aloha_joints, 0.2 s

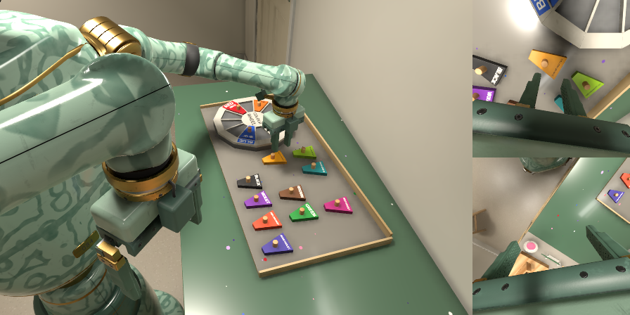R joints 126 17 -97 99 -96 106 -134, 411 -27 378, 0 0 -100, 0 100 0, 110. L joints -16 60 22 100 98 -112 8, 316 555 80, -1 2 -100, 46 89 1, 34. Torso joints 341. Base. Camera 616 -193 749, -39 63 -67, 86 51 -1
[-0.282, 1.047, 0.384, 1.751, 1.709, -1.953, 0.135, 0.31, 2.195, 0.301, -1.701, 1.734, -1.677, 1.844, -2.337, 1.00, 0.341, 0.000, 0.000, 0.000]

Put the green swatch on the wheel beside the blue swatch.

[-0.087, 1.082, 0.151, 1.769, 1.713, -1.946, 0.222, 0.31, 2.194, 0.302, -1.702, 1.733, -1.677, 1.843, -2.337, 1.00, 0.342, 0.000, 0.000, 0.000]
